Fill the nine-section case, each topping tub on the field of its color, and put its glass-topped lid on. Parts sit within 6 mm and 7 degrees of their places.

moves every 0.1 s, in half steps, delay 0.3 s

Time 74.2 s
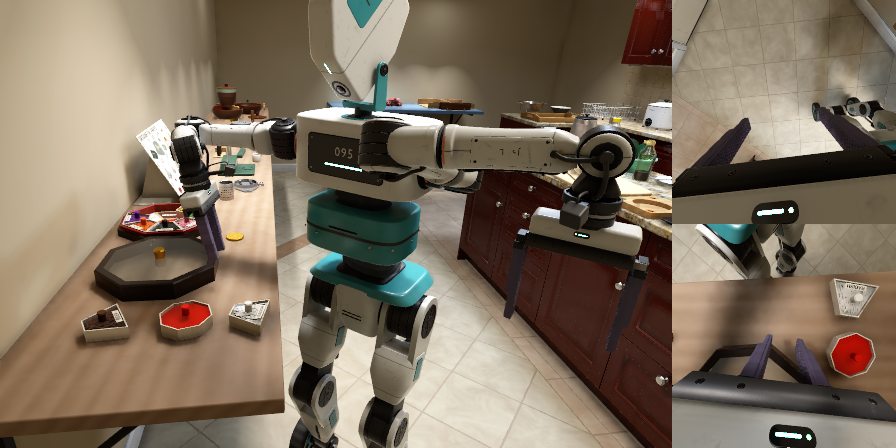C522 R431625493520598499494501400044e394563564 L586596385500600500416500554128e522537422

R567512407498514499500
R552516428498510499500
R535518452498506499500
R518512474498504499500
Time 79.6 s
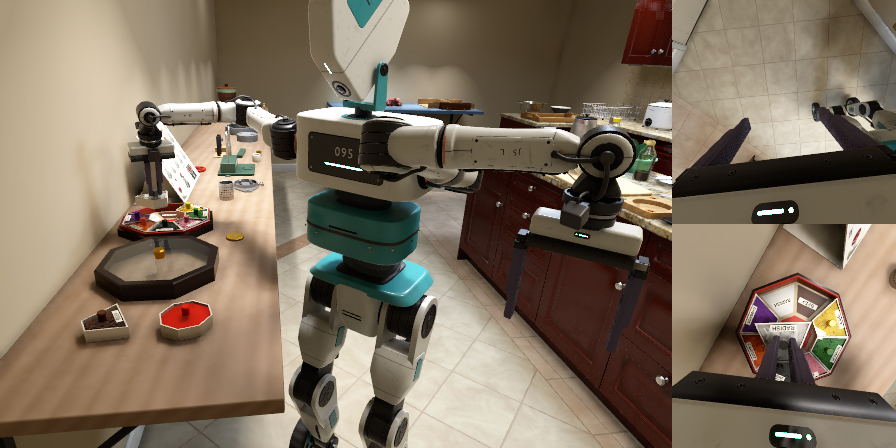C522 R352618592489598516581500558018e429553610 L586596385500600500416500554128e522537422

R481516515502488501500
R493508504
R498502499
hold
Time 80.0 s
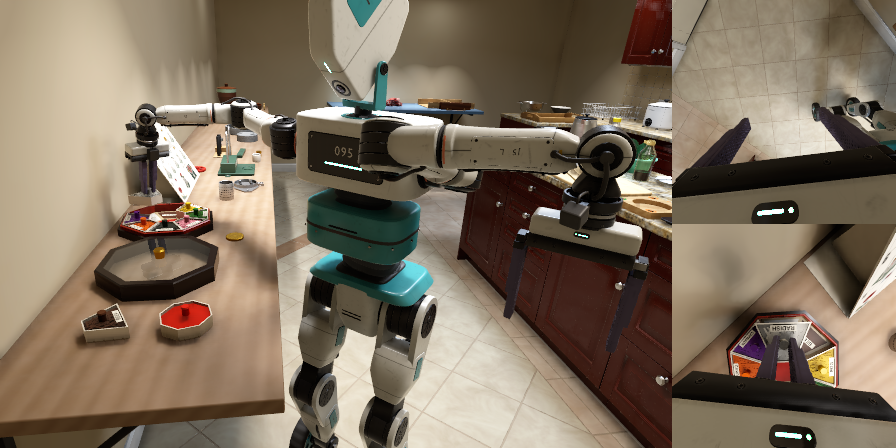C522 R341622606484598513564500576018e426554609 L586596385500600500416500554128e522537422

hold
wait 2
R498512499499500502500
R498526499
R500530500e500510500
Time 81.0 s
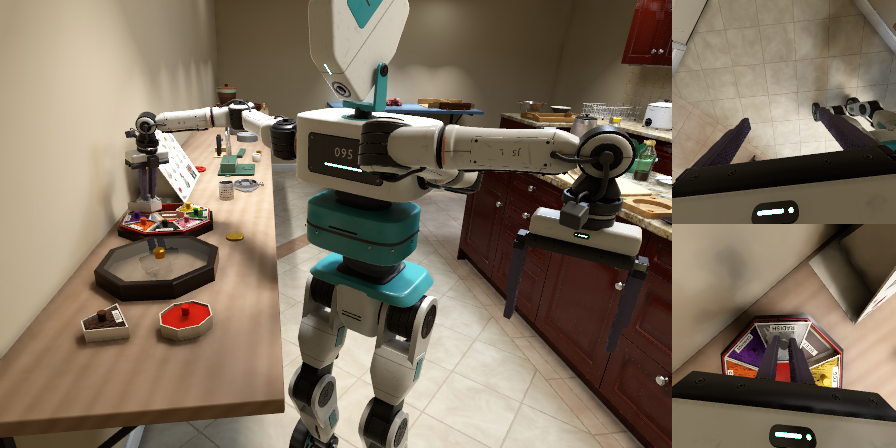C522 R340629606484598513563500578018e425555608 L586596385500600500416500554128e522537422

R496524499502500501527
R498516499
R500508500
hold
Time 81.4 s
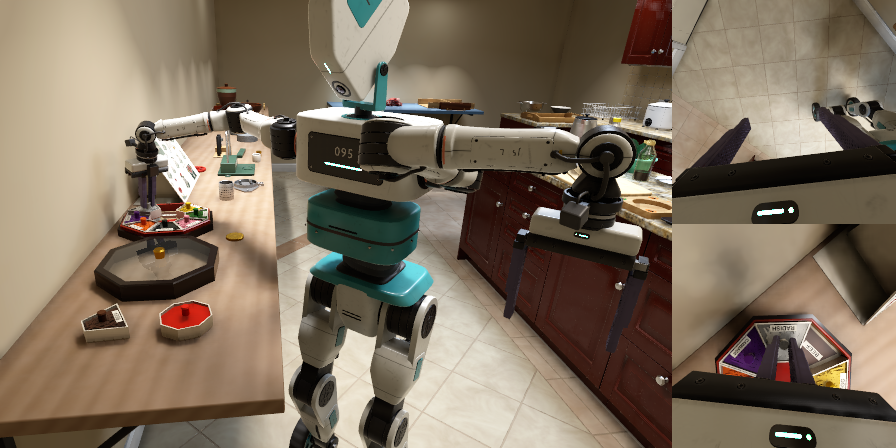C522 R339635606484598513563500578018e423557607 L586596385500600500416500554128e522537422

hold
hold
hold
hold
R500502500
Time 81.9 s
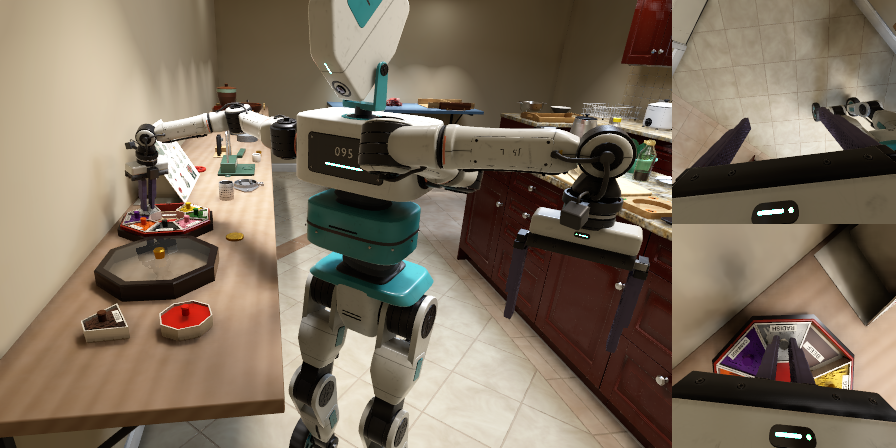C522 R339637606484598513563500578018e423557607 L586596385500600500416500554128e522537422

hold
hold
hold
R500478500
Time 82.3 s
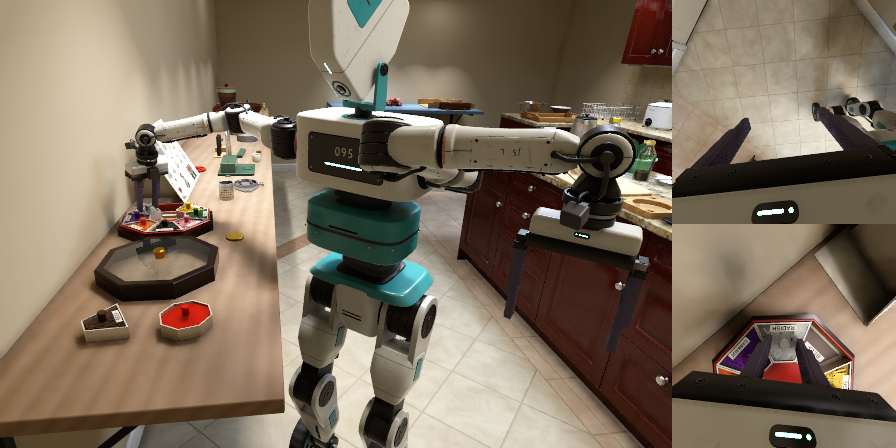C522 R339637606484598514563500578045e423557607 L586596385500600500416500554128e522537422

R501456498
R504446487498504499500
R508446471498506499500
R515466440499512498500e499496498
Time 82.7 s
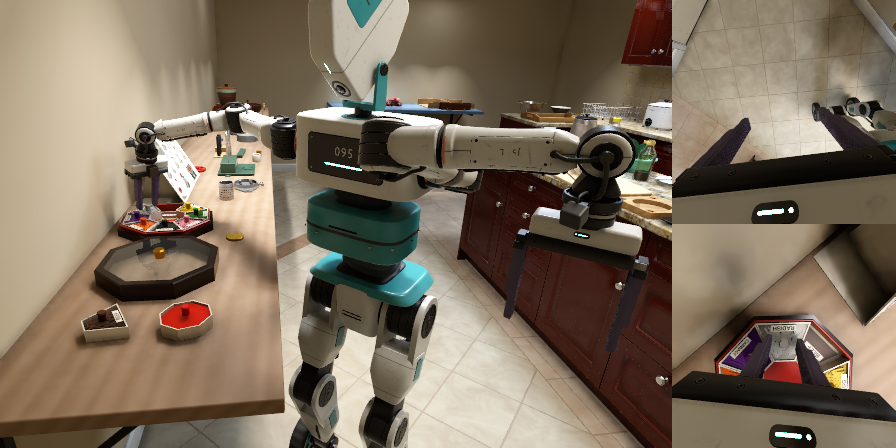C522 R339634606483598514563500578045e423556607 L586596385500600500416500554128e522537422

R524488409499518498500e488502492
R528500387497522497500e479502486
R530502375495524496500e473500480
R533502372495526494500e466510474
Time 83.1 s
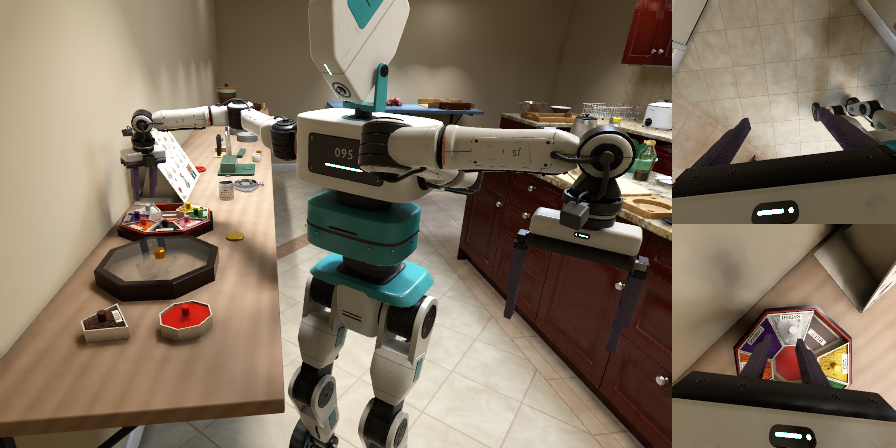C522 R341625596485598513568500573045e424554607 L586596385500600500416500554128e522538422

R533500370495526496500
R533502372497526497500
R533500372495526496500
R533500372495526496500
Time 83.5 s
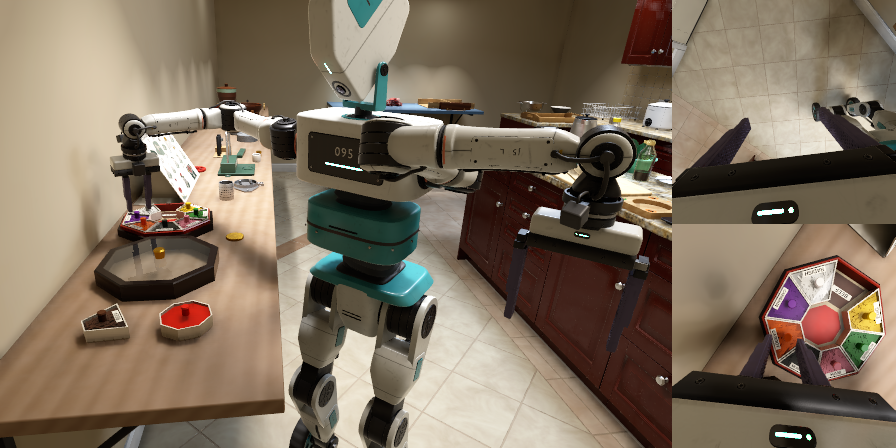C522 R348625568490599513581500559045e418555603 L586596385500600500416500554128e522537422

R533500372495526496500
R533502372494526498500
R533502372494526498500
R531500372494524498500
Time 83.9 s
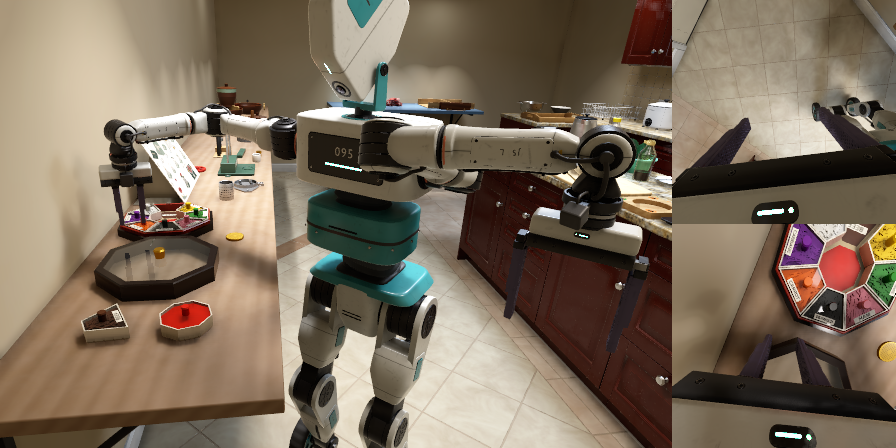C522 R356625540494599512591500542045e408557592 L586596385500600500416500554128e522537422

R531500372494524498500
R533502372494526498500e466508409
R533500372494526500500
R531498372494526500500
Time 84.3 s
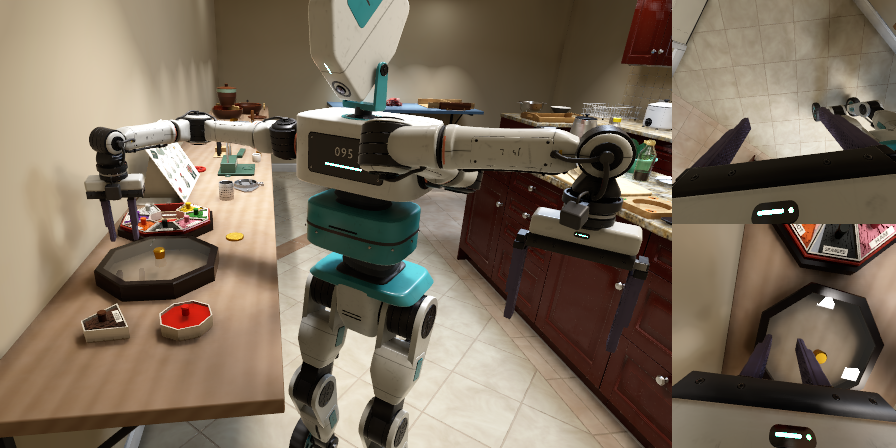C522 R363625511498600509597500524045e398561576 L586596385500600500416500554128e522537422

R531500372494526500500
R531502372494524500500
R532502374494524500500
R531506378493524502500
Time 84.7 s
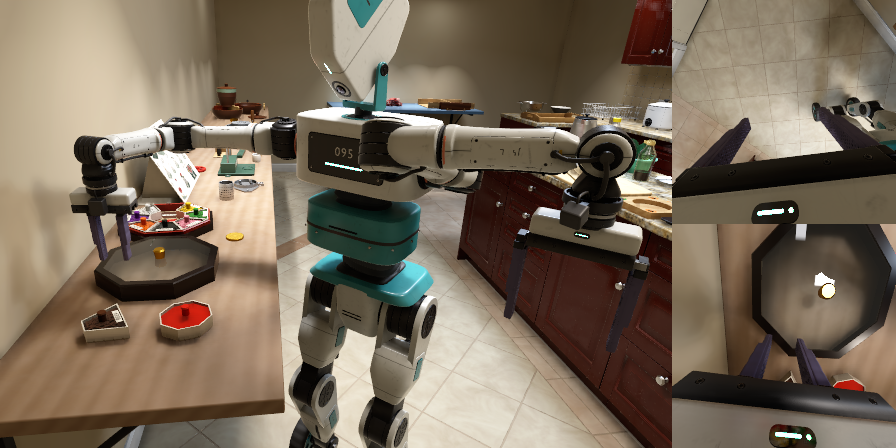C522 R370625483500600506600500504045e391563554 L586596385500600500416500554128e522537422

R526512387495522503500
R521516412496518501500
R513516439496512501500
R506512471
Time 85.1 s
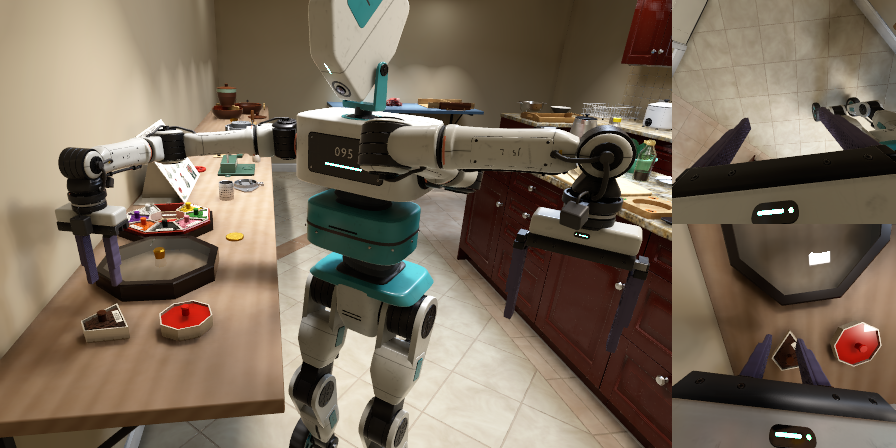C522 R378626455500600502599500486045e392564530 L586596385500600500416500554128e522537422

R501506488498502501500
hold
R500500500
hold
